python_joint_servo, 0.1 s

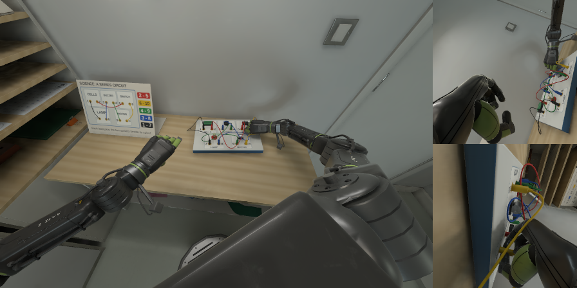R joints 25 60 -42 52 -21 42 9, 547 -521 39, 82 -19 -53, 25 97 4, 0, tips 15 36 106, 18 57 108, 7 45 63, -10 43 56, -22 42 51. L joints 57 39 -81 123 -6 -28 41, 441 -62 240, 64 -45 -62, -7 77 -63, 9, tips 18 -30 106, 18 -64 108, 6 -43 74, -10 -40 66, -22 -39 60. Torso joints 436. Base. Head -29 50. Camera 89 -39 641, 56 -31 -77, -48 -88 0
right.servo_j([0.440, 1.051, -0.737, 0.901, -0.362, 0.726, 0.152])
right.gripper.move(0.000)
right.move_thumb(0.015, 0.036, 0.106)
right.move_index(0.018, 0.057, 0.108)
right.move_middle(0.007, 0.045, 0.063)
right.move_ring(-0.010, 0.043, 0.056)
right.move_little(-0.022, 0.042, 0.051)
left.servo_j([0.992, 0.674, -1.415, 2.154, -0.110, -0.487, 0.716])
left.gripper.move(0.009)
left.move_thumb(0.018, -0.030, 0.106)
left.move_index(0.018, -0.064, 0.108)
left.move_middle(0.006, -0.043, 0.074)
left.move_ring(-0.010, -0.040, 0.066)
left.move_little(-0.022, -0.039, 0.060)
torso.move(0.436)
base.move(0.000, 0.000, 0.000)
head.move(-0.505, 0.874)

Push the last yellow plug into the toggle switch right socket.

right.servo_j([0.441, 1.048, -0.737, 0.896, -0.363, 0.726, 0.150])
right.gripper.move(0.004)
right.move_thumb(0.014, 0.032, 0.106)
right.move_index(0.018, 0.061, 0.108)
left.servo_j([0.992, 0.675, -1.414, 2.155, -0.111, -0.487, 0.716])
left.move_thumb(0.018, -0.029, 0.106)
left.move_little(-0.021, -0.039, 0.060)
head.move(-0.503, 0.874)
